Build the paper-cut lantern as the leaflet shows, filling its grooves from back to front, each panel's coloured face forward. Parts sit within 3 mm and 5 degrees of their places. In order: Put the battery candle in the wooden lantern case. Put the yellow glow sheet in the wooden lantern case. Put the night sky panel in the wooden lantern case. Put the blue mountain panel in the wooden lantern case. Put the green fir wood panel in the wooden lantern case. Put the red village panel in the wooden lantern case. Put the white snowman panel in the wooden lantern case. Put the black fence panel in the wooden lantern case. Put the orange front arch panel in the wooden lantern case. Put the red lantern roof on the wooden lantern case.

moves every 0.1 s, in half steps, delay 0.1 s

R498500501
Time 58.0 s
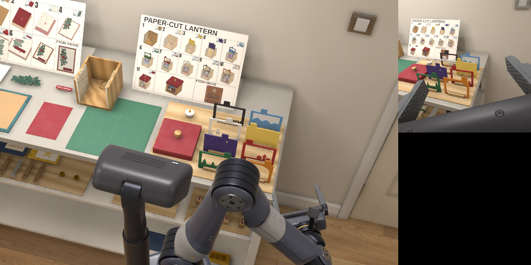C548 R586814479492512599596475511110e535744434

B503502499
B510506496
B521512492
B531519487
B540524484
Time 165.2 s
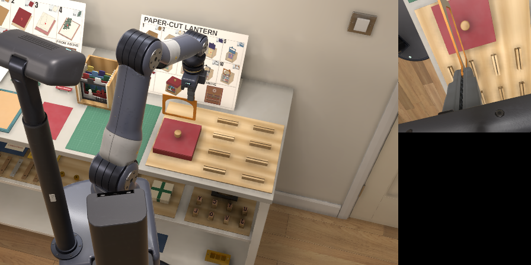C548 R511829583500600496524504597001e476727521

R408500550
R408500550
R409498549
R406498549501502502500
R406498549
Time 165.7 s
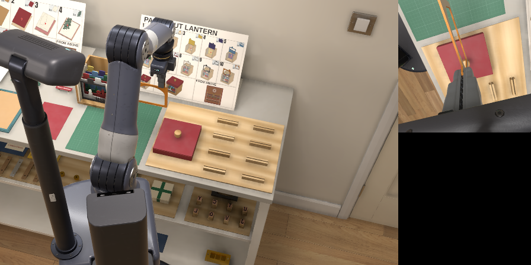C548 R486829598501600496525504597001e468728527

R409498549
R408500550500500500500
R408500550
R406498549
R408498547
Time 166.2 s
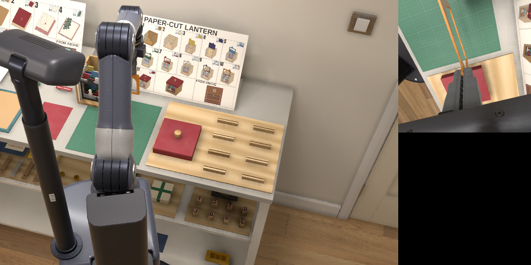C548 R461829612502600496525504597001e459733537

R409498549
R411502548
R414506545
R429508539
R452508526
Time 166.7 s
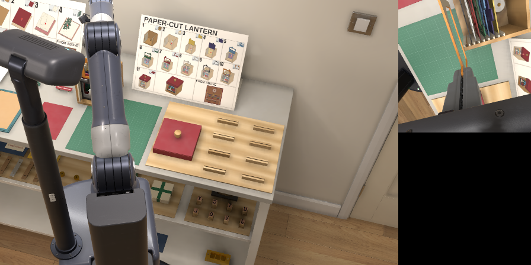C548 R436830626502600496526503597001e449741548

R477504510
R496500501
hold
hold
R502498499
hold
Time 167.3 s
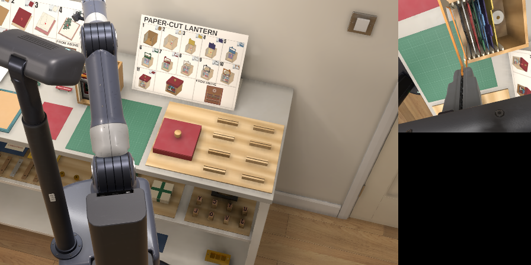C548 R432831629501600496526503597001e446745552

R503498498
R505498496
hold
hold
hold
R503508498500502500500
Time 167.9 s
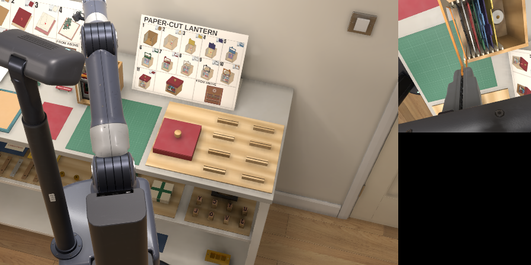C548 R432831629501600497526503597001e446745551

R503520498
R502524496
R500524497503500500500
R500532497
R502546496
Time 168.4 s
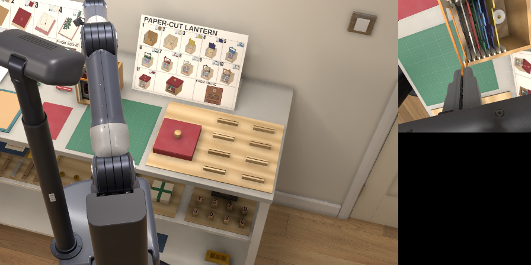C548 R432837629501600497526502596001e446745552

R500560497
R500568497
R500572497500502500500
R502568496
R502556496
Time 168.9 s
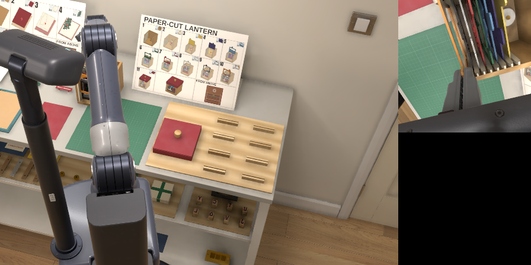C548 R432855628501600497527503596001e445751558

R500538497
R500524497
R502518499
R502510499
hold
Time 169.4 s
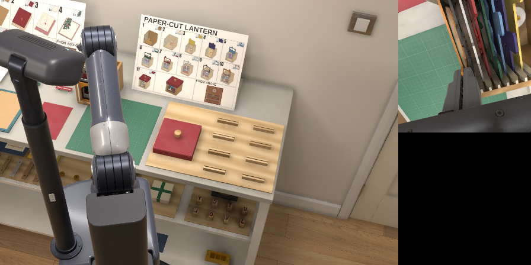C548 R432864628501600497527503596001e444755561

hold
R502498499500500500515
hold
hold
hold
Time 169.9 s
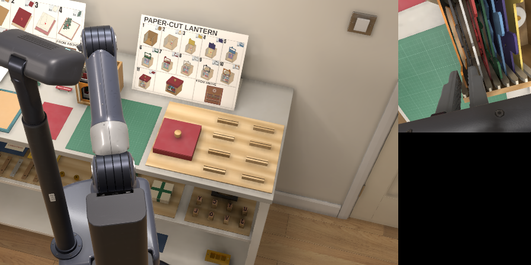C548 R432864628501600497526503596016e444756561

hold
R503480498
R505456496503498500534
R514444492509490498500
R526446485516480498500
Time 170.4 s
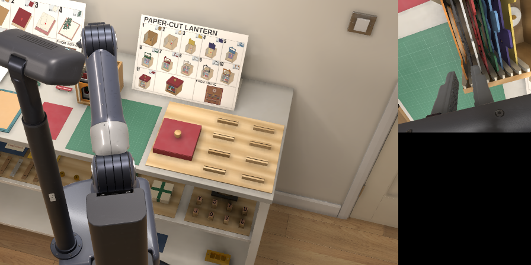C548 R433858628501600499525501597025e444753559

R534464479518474497500
R538482474518470494500
R539496473517470492500
R539500473515470493500
R539504473514468492500
